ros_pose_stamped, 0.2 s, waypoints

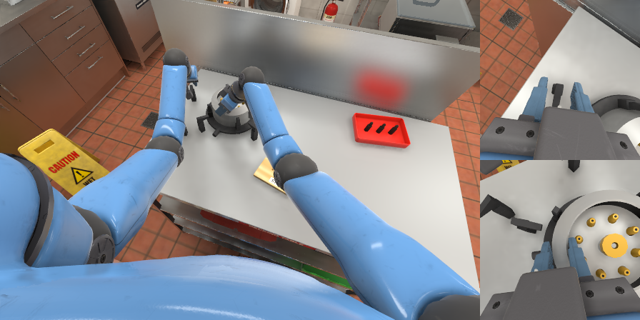R 666 206 997, 18 52 -83, 95 -32 0, 27. L 782 377 1002, 54 16 -83, 28 -96 0, 38. Base. Camera 97 14 1606, 50 11 -86, 21 -98 0
right_pose: {position: {x: 0.6659, y: 0.2059, z: 0.9971}, orientation: {x: -0.779, y: -0.557, z: -0.234, w: 0.168}}
right_gripper: {position: 0.0272}
left_pose: {position: {x: 0.7824, y: 0.3766, z: 1.0025}, orientation: {x: -0.946, y: -0.135, z: -0.293, w: 0.040}}
left_gripper: {position: 0.0384}
base: {forward: 0.0000, left: 0.0000, turn_left: 0.000}

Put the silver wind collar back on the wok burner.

right_pose: {position: {x: 0.6660, y: 0.2053, z: 0.9977}, orientation: {x: -0.778, y: -0.558, z: -0.238, w: 0.164}}
right_gripper: {position: 0.0213}
left_pose: {position: {x: 0.7825, y: 0.3777, z: 0.9929}, orientation: {x: -0.946, y: -0.135, z: -0.293, w: 0.040}}
base: {forward: 0.0001, left: 0.0002, turn_left: 0.000}
